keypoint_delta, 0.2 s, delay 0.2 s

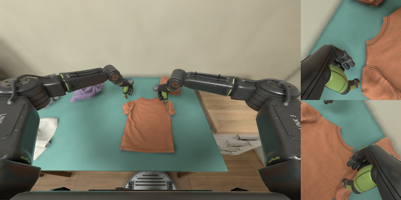R 81 477 422, 8 98 -17, -40 18 90, 31, tips 15 24 125, 21 70 125, 4 70 125, -12 70 122, -28 72 109. L -152 494 486, -7 98 -18, -40 -19 -90, 31, tips 15 -23 124, 21 -70 125, 4 -70 125, -13 -70 122, -28 -72 109. Base. Head 0 48. Camera 1368, 0 74 67, 100 0 0

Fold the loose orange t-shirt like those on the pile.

R464495428515506521487501515t500500500i500500500m500500500r500500500l500500500 L488495477491507528508499509t500500500i500500500m500499500r500501500l500500500 B500500500 E501500
